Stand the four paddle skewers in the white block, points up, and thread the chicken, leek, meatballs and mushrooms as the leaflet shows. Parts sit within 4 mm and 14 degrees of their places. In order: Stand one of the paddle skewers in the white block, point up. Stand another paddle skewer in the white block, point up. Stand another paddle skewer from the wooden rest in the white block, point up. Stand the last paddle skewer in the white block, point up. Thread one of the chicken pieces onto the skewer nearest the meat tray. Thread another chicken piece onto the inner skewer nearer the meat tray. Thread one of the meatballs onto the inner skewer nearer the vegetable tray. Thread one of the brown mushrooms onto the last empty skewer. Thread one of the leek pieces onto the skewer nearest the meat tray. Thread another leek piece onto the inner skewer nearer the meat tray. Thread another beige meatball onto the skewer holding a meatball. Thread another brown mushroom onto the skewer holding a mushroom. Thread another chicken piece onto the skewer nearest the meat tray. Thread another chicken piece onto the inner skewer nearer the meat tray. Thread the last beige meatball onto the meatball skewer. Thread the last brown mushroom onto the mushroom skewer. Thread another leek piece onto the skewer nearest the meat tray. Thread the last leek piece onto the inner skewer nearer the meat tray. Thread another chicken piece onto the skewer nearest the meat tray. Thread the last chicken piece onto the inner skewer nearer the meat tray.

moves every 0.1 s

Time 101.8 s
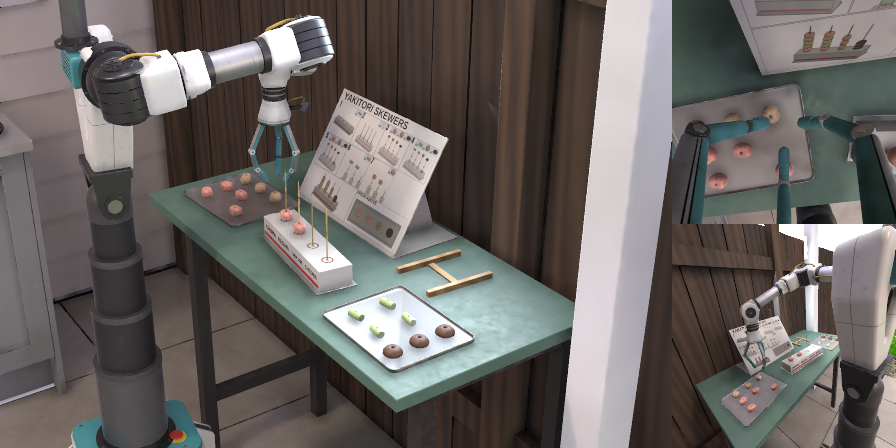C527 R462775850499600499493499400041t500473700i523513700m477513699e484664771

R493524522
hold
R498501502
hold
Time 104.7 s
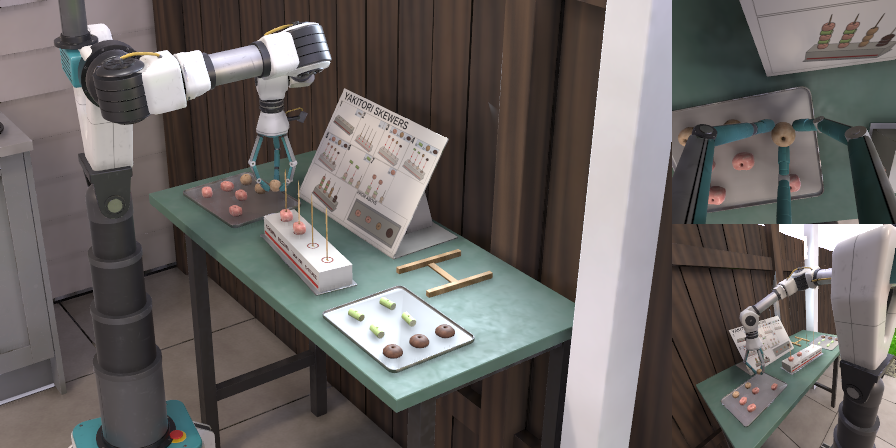C527 R462779849501600500493500400027t500480699i516509699m482510699e483669774

R511441458500500500500
R512439454t500505498i494497498m506497498
R512440453t500505499i493496498m507497498e509460446
R512440453t500506499i493495498m508496498e506462442
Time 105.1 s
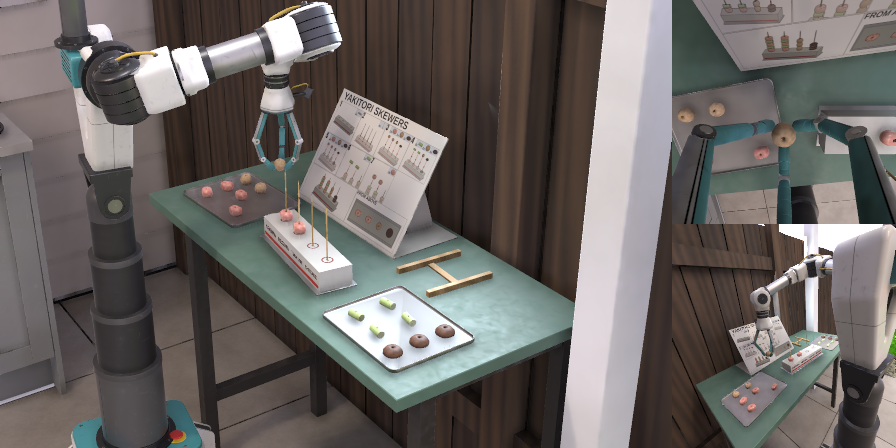C527 R466760835501600501493501400026t500480699i516510699m482511699e488654755

R512444450e503467440
R513450446e501473435
R516463439
R517477433
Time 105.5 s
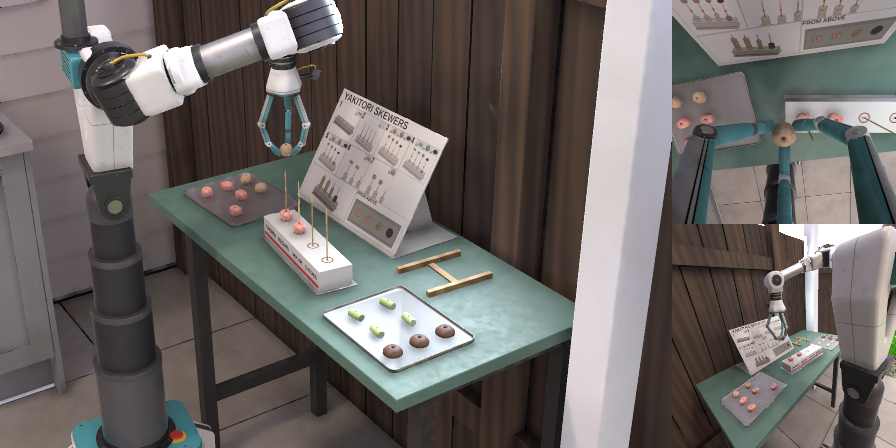C527 R471742815501600501493501400026t500480699i517509699m483511699e489643732

R518489429
R519496427e490506421
R519498427e484508420
R518499428
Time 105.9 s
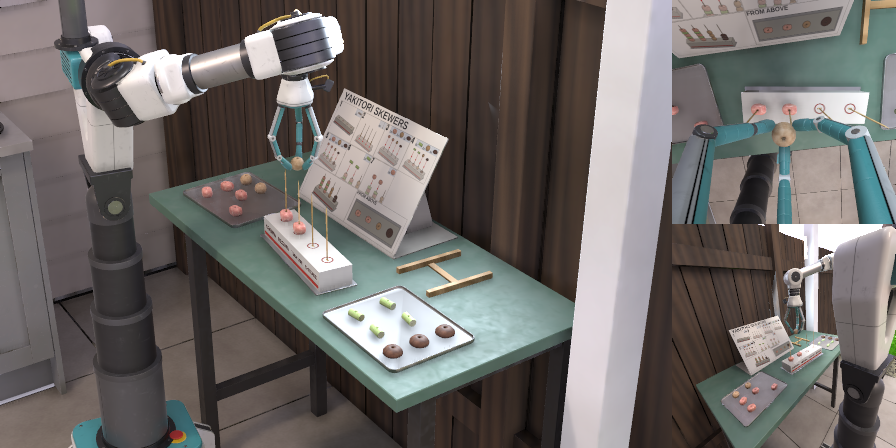C527 R480739786501600501493501400026t500481699i517509699m483511699e485644703

R516499435
R513499445499499500500
R507500466
R503499485i492496497m507495497
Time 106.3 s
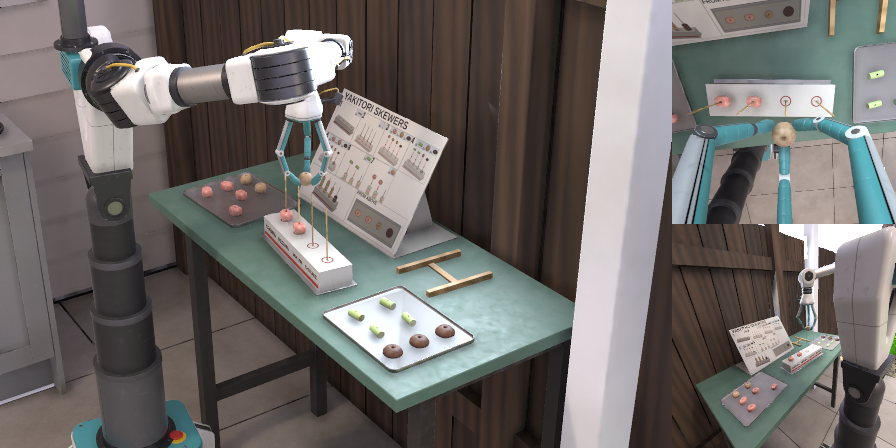C527 R484740767500600501494501400026t500481699i517509699m483511699e478650681

R500499499
hold
R498499502t500504499i495497499m504496499
R499500501
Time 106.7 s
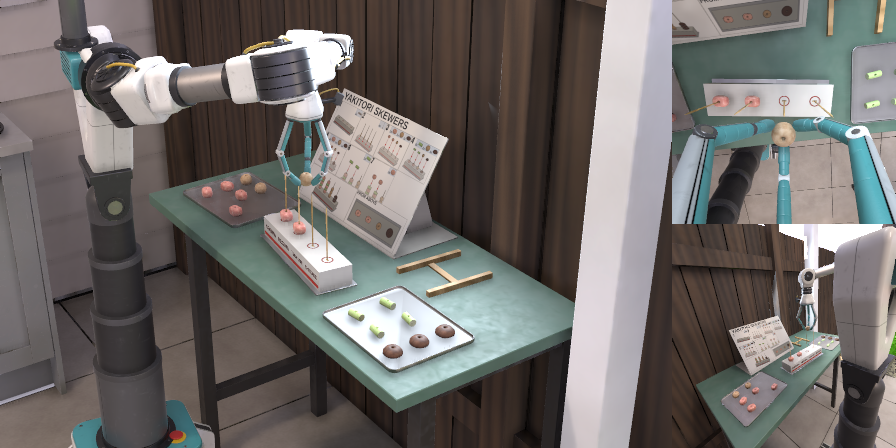C527 R484740768500600500494500400027t500480699i516510699m482510699e478650681

R504505503
R508511506499500500500m505497498
R508515506e505503507
R504517504
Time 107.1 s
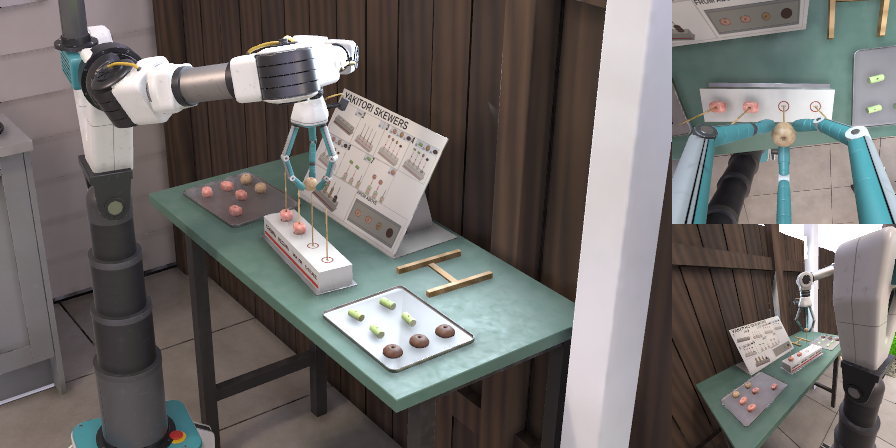C527 R487744769500600499494499400027t500480699i516510700m482510699e479651683

R500523501
R498532500
R498544500
R499552501e509522508
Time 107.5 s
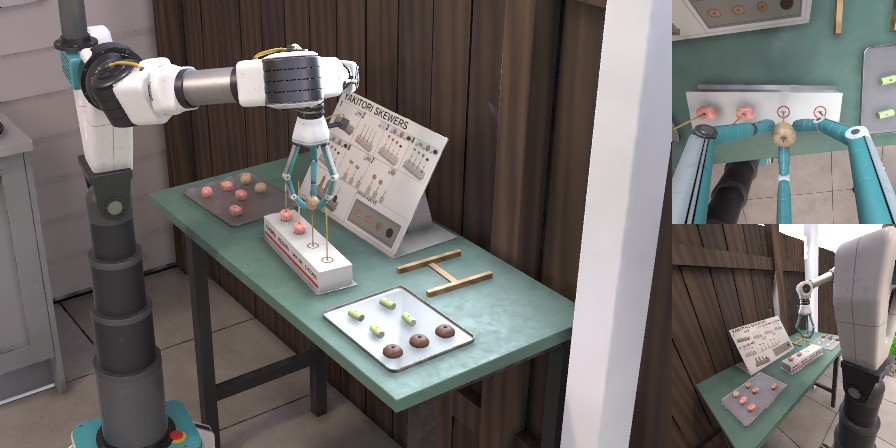C527 R487757769500600499494499400027t500480699i516510700m482510699e482654686

R499556501
R499553501e508531505
R498542500i494496498m507496498e505529500
R498529500t500505499i493495498
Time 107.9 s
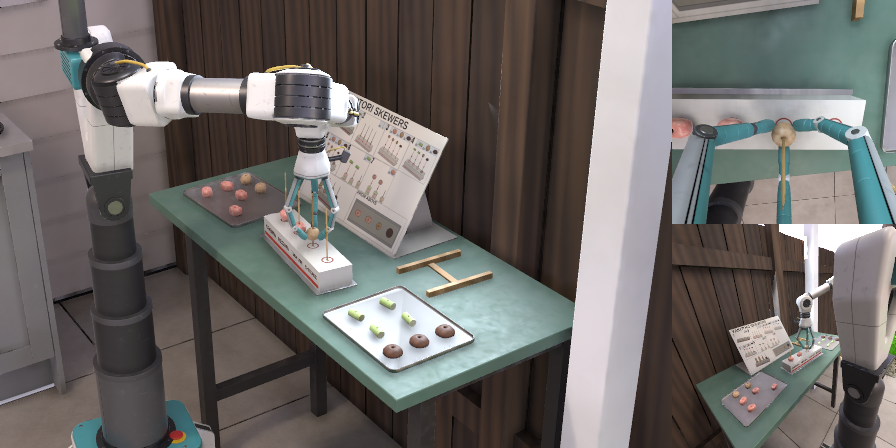C527 R487775769500600499494499400027t500480699i516510700m482511699e485664689

R498514500t500504499i495496499m505497499
R498505501
hold
Ri495497498
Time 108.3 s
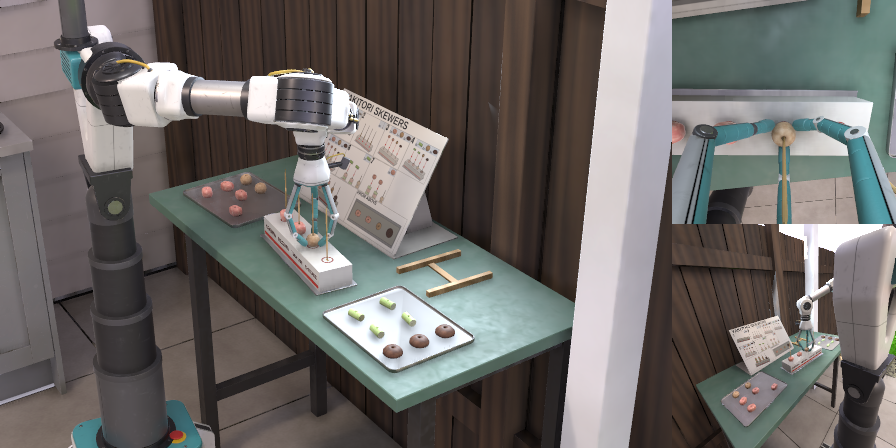C527 R487778769500600499494499400027t500480699i517509700m482511699e486666690

hold
Rt500503499i496498499m504498499
Rt500501500i499499500m501499500
Rt500499500i501500500m499500500
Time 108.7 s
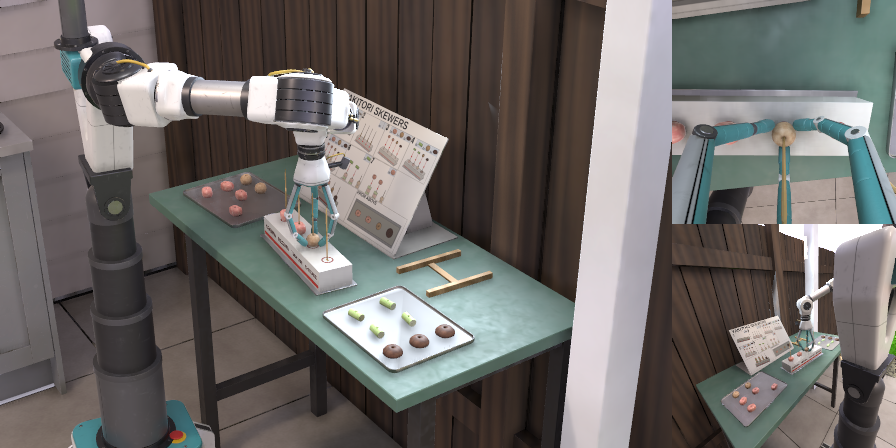C527 R487778769500600499494499400027t500480699i517510700m482511699e486666690

Rt500499500i501500500m499501500
Rt500498500i502501500m498501500
Rt500497500i502501500m498501500
Rt500496500i504502500m497502500
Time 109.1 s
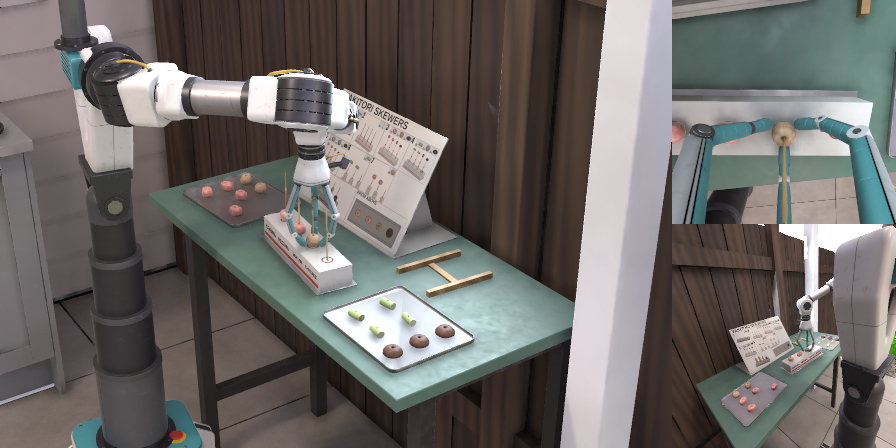C527 R487778769500600499494499400033t500476700i519511700m479512700e486666690

Ri504502500m498501500
hold
hold
R499496501i500500499
R499479501
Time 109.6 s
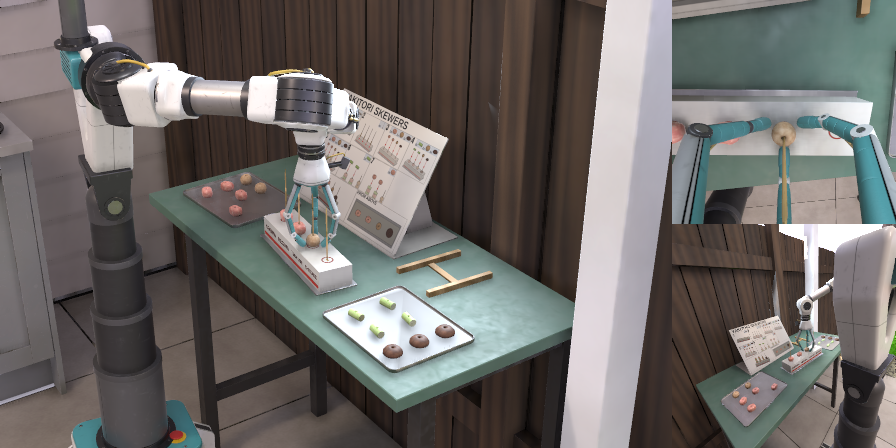C527 R487777769500600499494499400038t500474700i523513700m478513700e486666690

R498459501
R498440500
R498430499e486473481
R501426496e484472480
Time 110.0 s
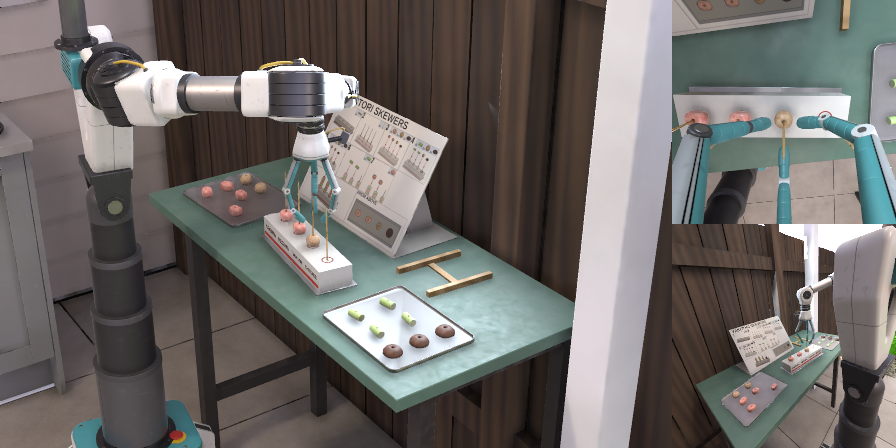C527 R487759769500600500494500400038t500474700i522513699m478513700e482659685

R505430490t500497500i502502500m498501500
R517451473t500494500i505503500m495503500
R529474454
R538492440500501501500
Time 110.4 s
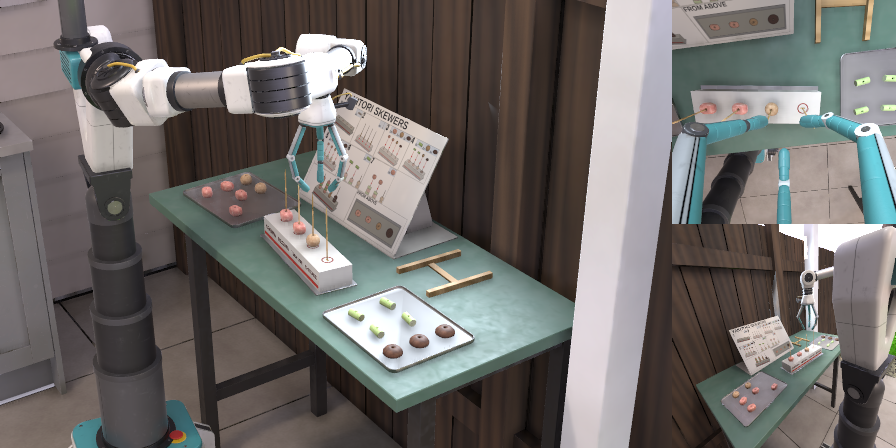C527 R493740761500600500494500400048t500469700i526515699m474515700e475655674

R541500436500501500500e468519455
R540509438e472519464
R538518441e475519470
R537528444e480520477
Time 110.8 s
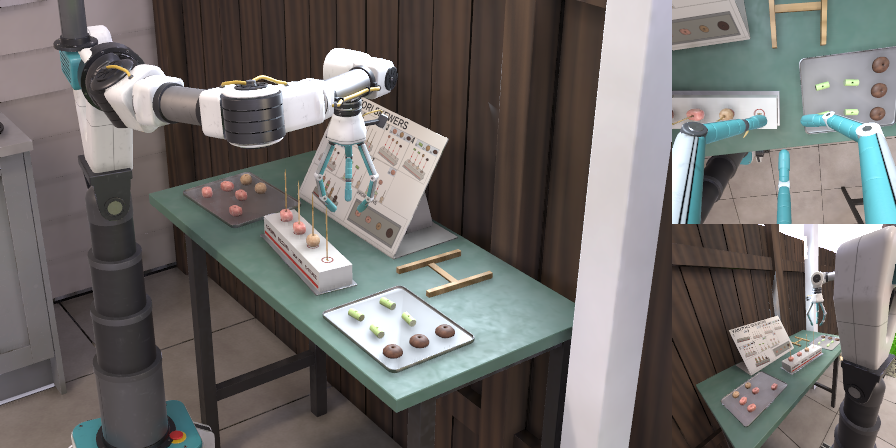C527 R508743738500600501493501400050t500469700i527516699m473516700e465662660

R535535446e483518482
R534539447
R534540448
R534540448
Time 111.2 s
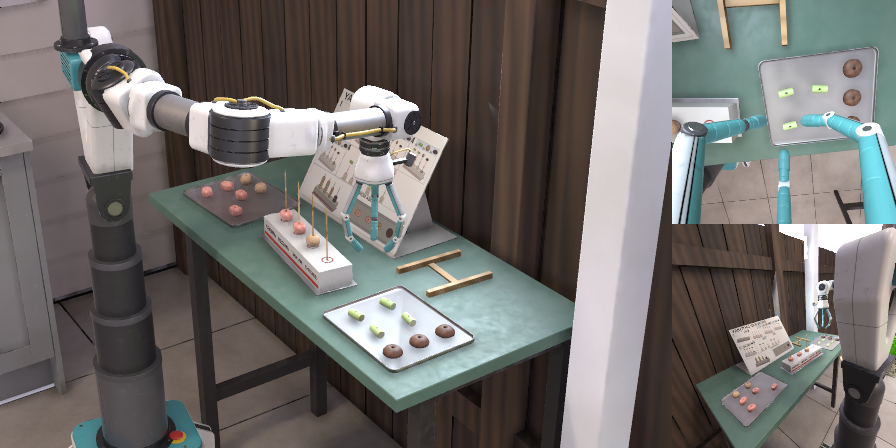C527 R519755720499600500493500400050t500469700i527516699m473516700e460668655

R534540448
R533540448
R533540448
R531537452
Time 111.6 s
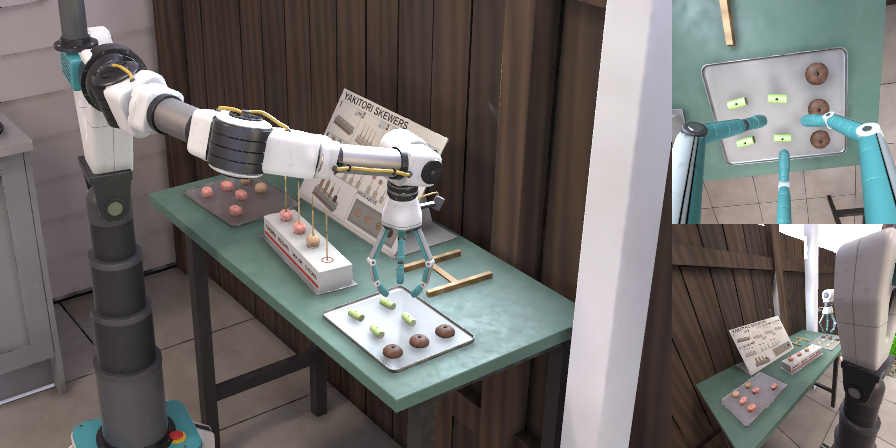C527 R534772699499600500493500400050t500469700i527516699m473516700e460672655

R527531459
R516519474
R506508488
hold
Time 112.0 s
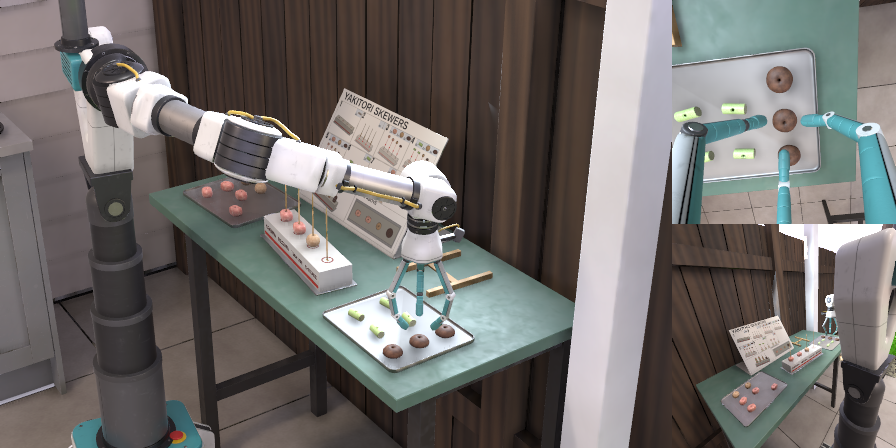C527 R541781688499600500493500400050t500469700i527516699m473516700e463675657

hold
hold
hold
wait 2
R498497501
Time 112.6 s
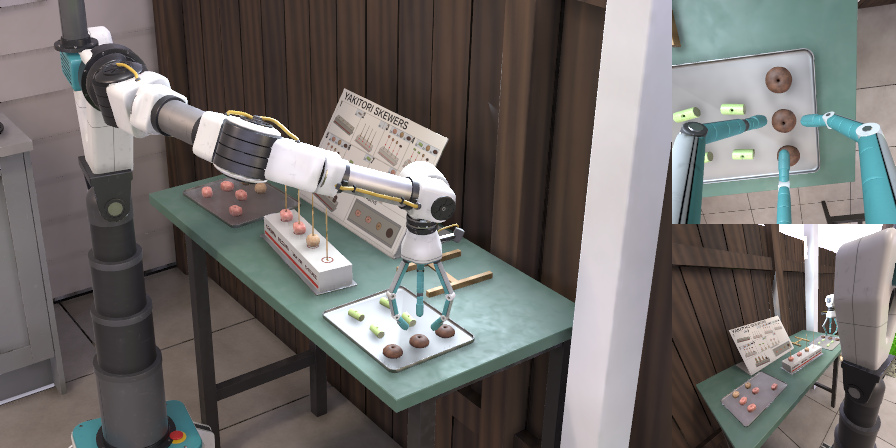C527 R541781688500600500493500400050t500469700i527516699m473516700e463675657

hold
hold
hold
R498513501
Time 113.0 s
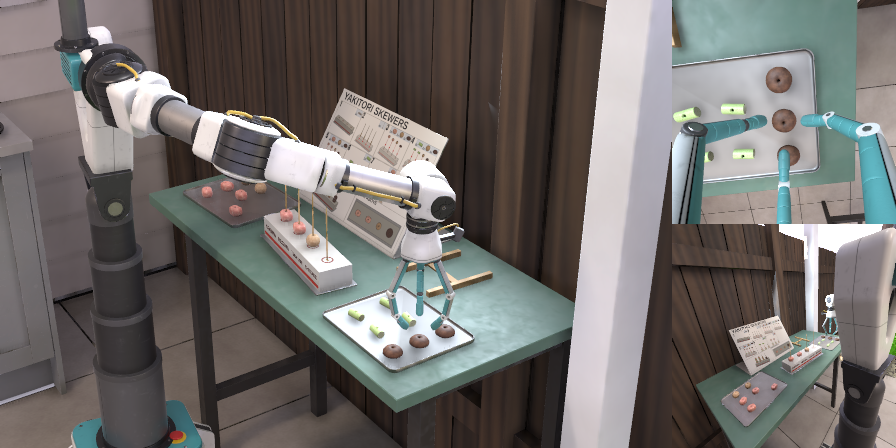C527 R541781688500600500493500400050t500469700i527516699m473516700e463675657

R498526501
R498531501
R498526501
R498515500500500500500
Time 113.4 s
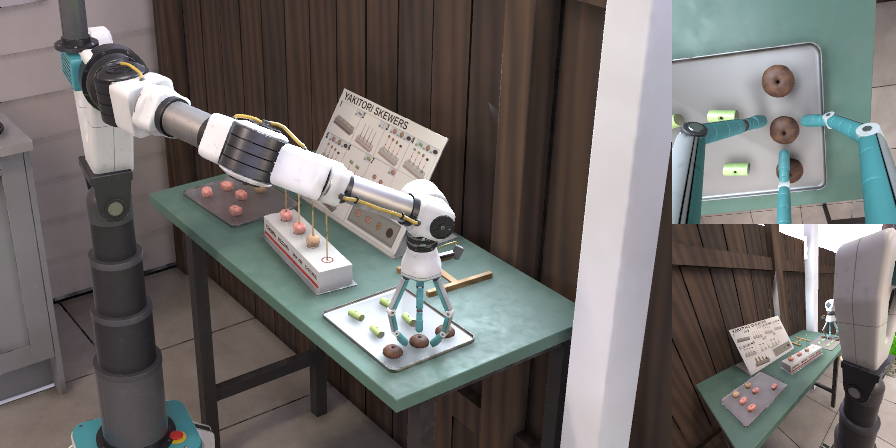C527 R541791688500600500493500400050t500469700i527516699m473516700e465678659

hold
hold
Rt500503500i498499500m502498500
Rt500505500i496498500m504497500
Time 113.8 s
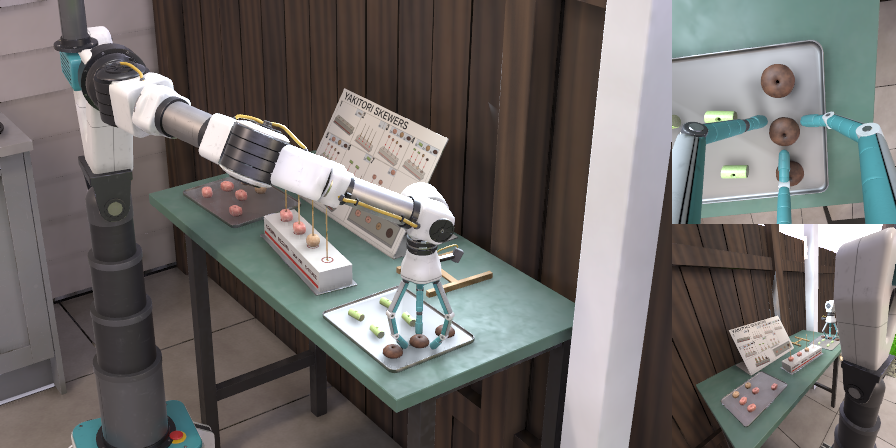C527 R541792688500600500493500400048t500470700i526515699m473516699e466678660

Rt500505500
Rt500505500i496498500m504497500
Rt500505500i496498500m504498500
Rt500505500i496498500m504498500
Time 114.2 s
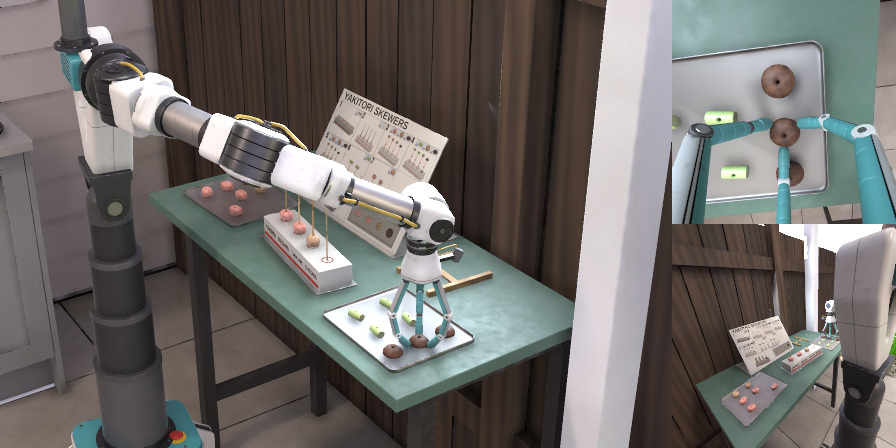C527 R541792688500600500493500400036t500477700i522513700m478513700e466678660

Rt500505500i496498500m504498500
Rt500503499i497498499m503498499
Rt500506498i492495498m508495498
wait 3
R495484503
R490468508
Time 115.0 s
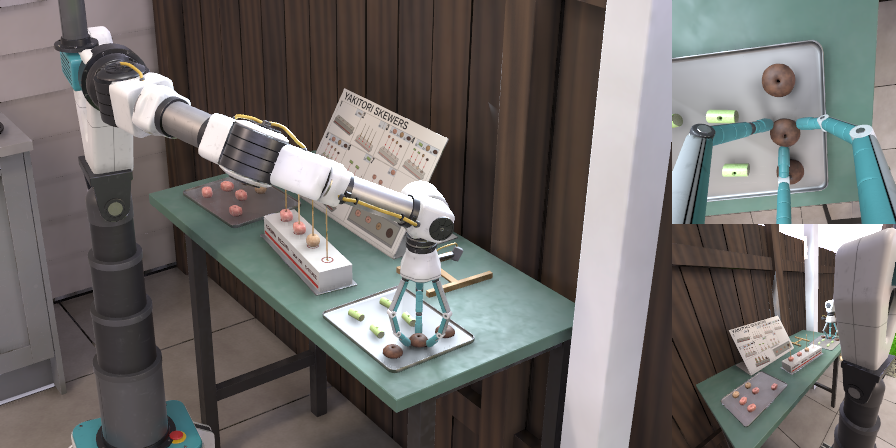C527 R541790688500600500493500400034t500478699i521512699m479512699e465678660

R480454522
R469451536
R462451546
R461452550
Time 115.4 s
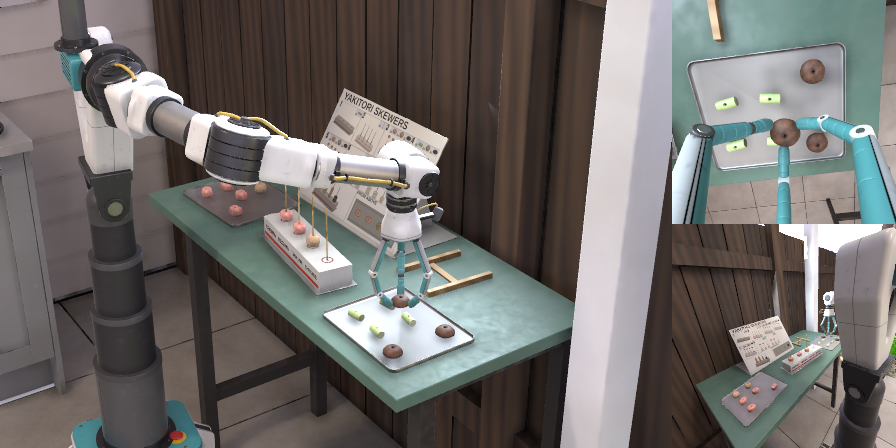C527 R531773701501600500493500400034t500478699i521512699m479512699e459674654

R460453550e494491496
R460453550e498489499
R460453550
R460454550
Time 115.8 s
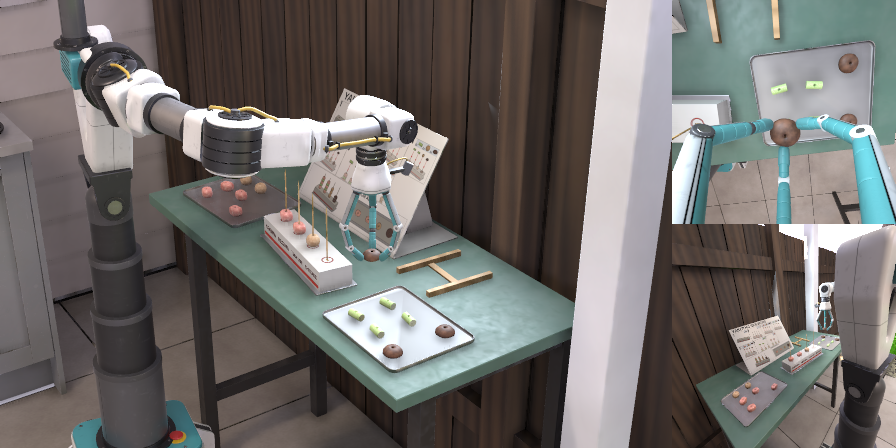C527 R517756718501600500493500400034t500478699i520512699m479512699e457671653

R460455551
R459457551
R457464554e516484516
R456473555e519481520
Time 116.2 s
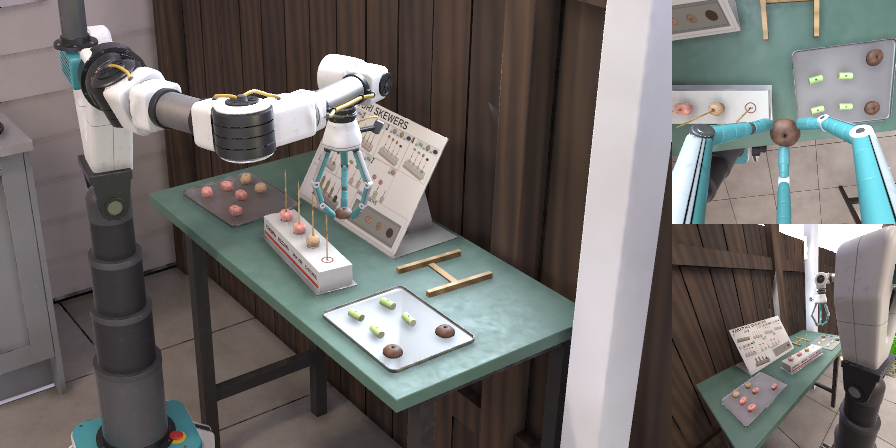C527 R502742737501600500493500400034t500478699i520512699m479512699e462666657

R459484550
R466492541
R479497525
R490499511
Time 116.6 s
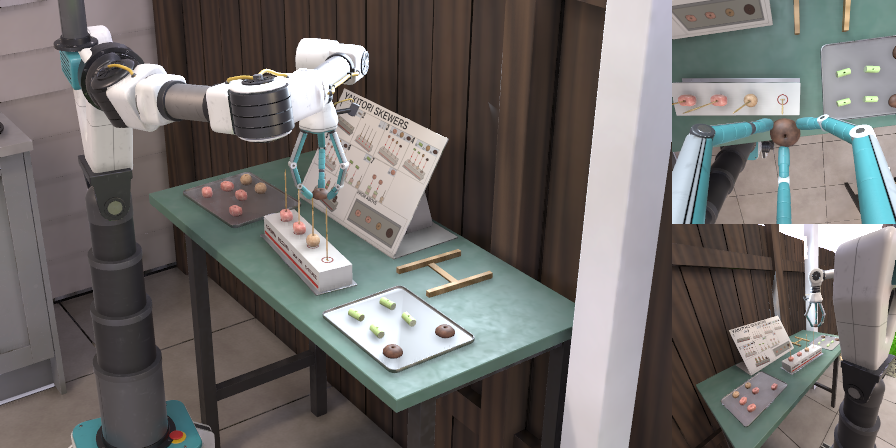C527 R492739750500600499493499400034t500478699i520512699m479512699e469660665

hold
hold
hold
hold
hold
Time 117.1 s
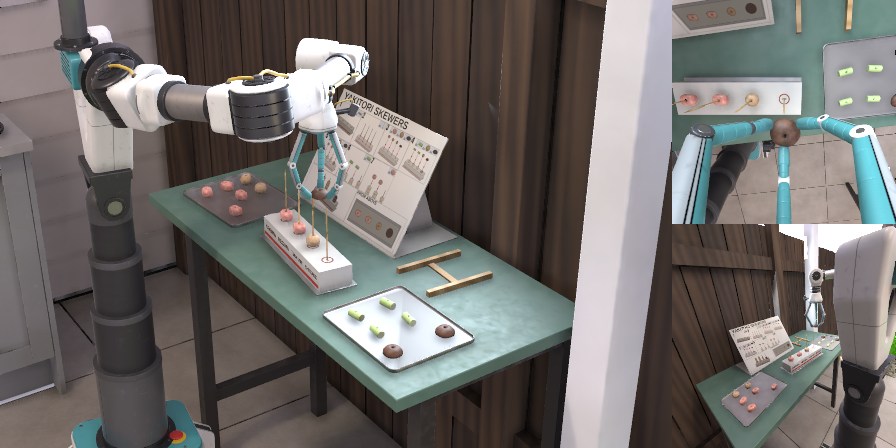C527 R492740750500600500493500400034t500478699i520512699m479512699e469660665

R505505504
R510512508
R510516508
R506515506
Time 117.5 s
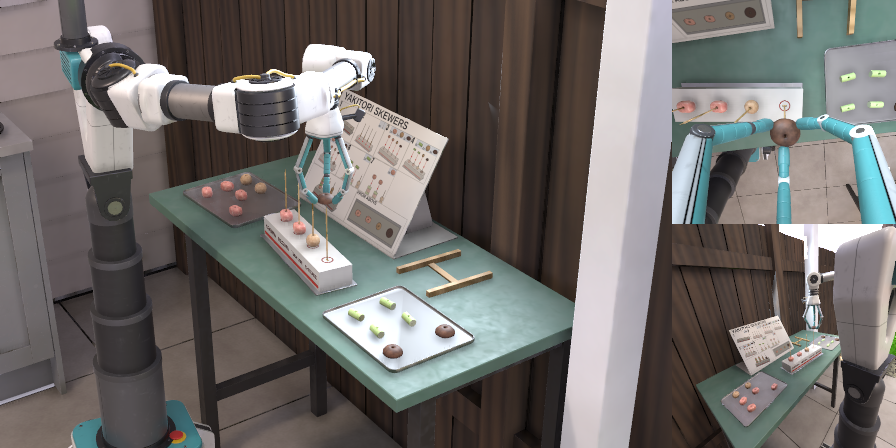C527 R495744752499600500493500400034t500478699i520512699m479512699e471661668

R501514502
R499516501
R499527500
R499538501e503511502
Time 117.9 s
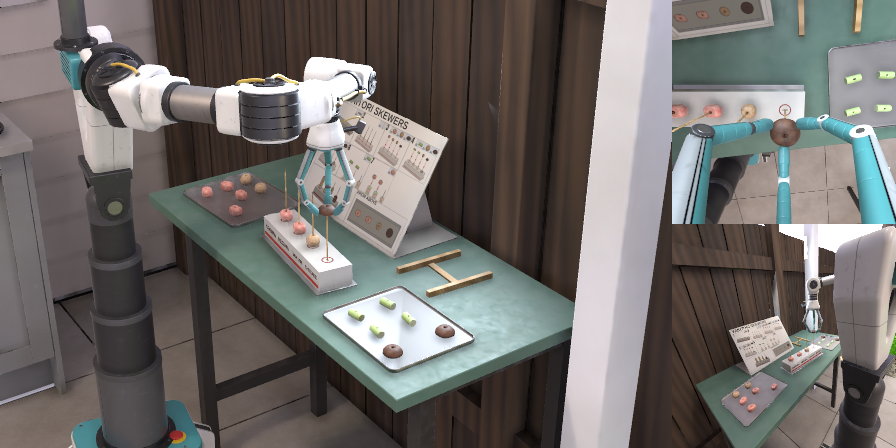C527 R495752753500600500493500400034t500478699i520512699m479512699e472663669

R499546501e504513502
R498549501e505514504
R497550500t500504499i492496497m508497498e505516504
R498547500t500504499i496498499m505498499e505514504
